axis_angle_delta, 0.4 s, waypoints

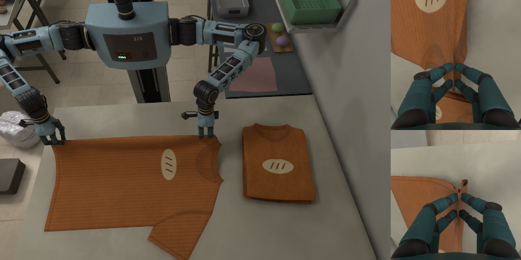R 446 -314 122, 19 0 -98, -98 0 -19, 0, tips 18 -1 130, 19 15 130, -19 13 131, -19 -4 131. L 448 284 123, 20 0 -98, -98 0 -20, 1, tips 19 5 130, 19 -12 131, -19 -12 132, -19 5 132. Base. Camera 962 210 1023, -51 3 -86, 6 100 0

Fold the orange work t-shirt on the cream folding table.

right position: -3.6 0.0 -3.6; rotation: -0.06 -1.00 0.01 2.8; thumb: 0.0 2.7 -2.1; index: 0.0 -4.1 -2.9; middle: 0.0 -4.3 -3.3; ring: 0.0 4.0 -3.6
left position: -3.6 0.0 -3.5; rotation: -0.05 -1.00 0.00 2.2; gripper: 0.0; thumb: 0.0 -2.9 -2.1; index: 0.0 4.4 -3.6; middle: 0.0 4.4 -3.6; ring: 0.0 -4.3 -3.9
base: 0.0 0.0 0.0
